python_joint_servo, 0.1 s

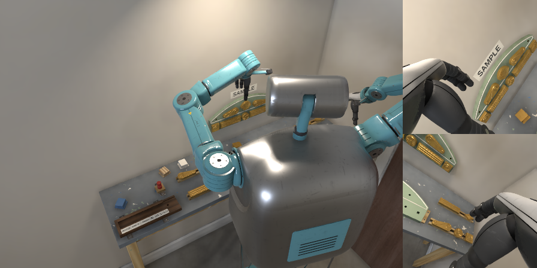R joints 13 132 -33 129 87 -17 40, 369 -432 299, 0 0 -100, 100 0 0, 96, tips 15 -12 123, 21 106 124, 4 106 125. L joints 99 11 -72 87 58 -97 67, 533 -1 398, 0 0 -100, -100 5 0, 82, tips 15 3 124, 24 -92 126, 6 -96 125. Torso joints 386. Base. Camera -561 404 1151, 75 -14 -65, -23 -97 -4
right.servo_j([0.225, 2.312, -0.575, 2.256, 1.513, -0.292, 0.692])
right.gripper.move(0.096)
right.move_thumb(0.015, -0.012, 0.123)
right.move_index(0.021, 0.106, 0.124)
right.move_middle(0.004, 0.106, 0.125)
left.servo_j([1.725, 0.188, -1.254, 1.521, 1.011, -1.685, 1.163])
left.gripper.move(0.082)
left.move_thumb(0.015, 0.003, 0.124)
left.move_index(0.024, -0.092, 0.126)
left.move_middle(0.006, -0.096, 0.125)
torso.move(0.386)
base.move(0.000, 0.000, 0.000)

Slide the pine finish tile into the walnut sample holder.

right.servo_j([0.225, 2.313, -0.575, 2.256, 1.513, -0.292, 0.693])
left.servo_j([1.634, 0.350, -1.252, 1.681, 1.002, -1.605, 1.081])
left.gripper.move(0.062)
left.move_thumb(0.015, -0.009, 0.124)
left.move_index(0.024, -0.081, 0.126)
left.move_middle(0.006, -0.084, 0.125)
